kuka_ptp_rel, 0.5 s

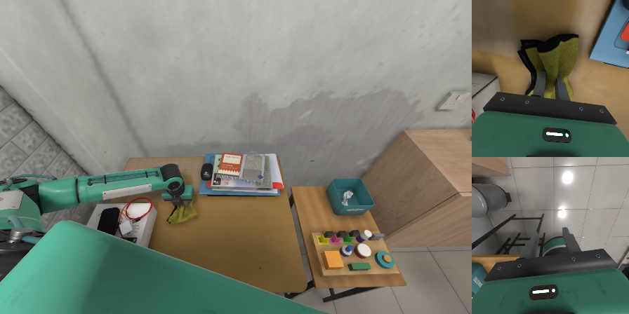R joints 1 93 -40 88 96 -51 57, 376 -695 117, 1 1 -100, -89 -46 -1, 50. L joints 29 60 -64 106 53 -69 64, 438 354 19, 2 1 -100, 32 -95 0, 19. Torso joints 729. Base. Head 17 49. Camera 127 21 778, 63 20 -75, 29 -96 0

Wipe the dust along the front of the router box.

L: PTP_REL {A1 0.21, A2 -0.28, A3 -0.06, A4 -0.18, A5 -0.13, A6 -0.56, A7 0.06}
L: GRIP(6.4)
